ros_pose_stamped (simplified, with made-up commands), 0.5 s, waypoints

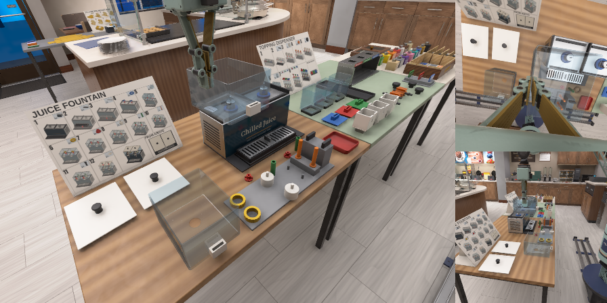R 853 -236 343, 0 0 -100, -38 -92 1, 2. Base. Camera 518 269 558, 39 -69 -61, -89 -45 -6
pose: {position: {x: 0.8525, y: -0.2365, z: 0.3427}, orientation: {x: 0.981, y: -0.194, z: -0.001, w: 0.003}}
gripper: {position: 0.0024}
base: {forward: 0.0000, left: 0.0000, turn_left: 0.000}

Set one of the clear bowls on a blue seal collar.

pose: {position: {x: 0.8295, y: -0.4285, z: 0.3444}, orientation: {x: 0.977, y: -0.213, z: -0.003, w: 0.017}}
gripper: {position: 0.0000}
